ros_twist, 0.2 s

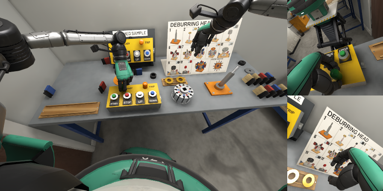R 595 -168 203, 1 1 -100, 100 1 1, 25, tips 15 27 125, 24 67 126, 6 67 126, -10 40 66, -21 39 59. L 431 184 70, -8 13 -99, 88 47 -1, 22, tips 15 -28 124, 24 -65 126, 6 -64 125, -10 -43 56, -22 -41 51. Base. Head 9 49. Camera 121 11 464, 56 10 -82, 15 -99 -2

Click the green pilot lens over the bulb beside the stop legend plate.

right_twist: {linear: {x: 0.000, y: 0.000, z: 0.000}, angular: {x: 0.00, y: 0.00, z: 0.00}}
right_gripper: {position: 0.025}
right_thumb: {thumb_x: 0.000, thumb_y: 0.000, thumb_z: 0.000}
right_index: {index_x: 0.000, index_y: 0.000, index_z: 0.000}
right_middle: {middle_x: 0.000, middle_y: 0.000, middle_z: 0.000}
right_ring: {ring_x: 0.000, ring_y: 0.000, ring_z: 0.000}
right_little: {little_x: 0.000, little_y: 0.000, little_z: 0.000}
left_twist: {linear: {x: 0.001, y: -0.001, z: 0.008}, angular: {x: -0.02, y: -0.02, z: 0.00}}
left_gripper: {position: 0.028}
left_thumb: {thumb_x: -0.001, thumb_y: 0.031, thumb_z: 0.000}
left_index: {index_x: 0.000, index_y: -0.022, index_z: 0.001}
left_middle: {middle_x: 0.000, middle_y: -0.026, middle_z: 0.000}
left_ring: {ring_x: 0.000, ring_y: 0.006, ring_z: 0.006}
left_little: {little_x: 0.002, little_y: 0.003, little_z: 0.008}
cmd_vel: {linear: {x: 0.000, y: 0.000}, angular: {z: 0.00}}
head: {pan: 0.00, tilt: 0.00}
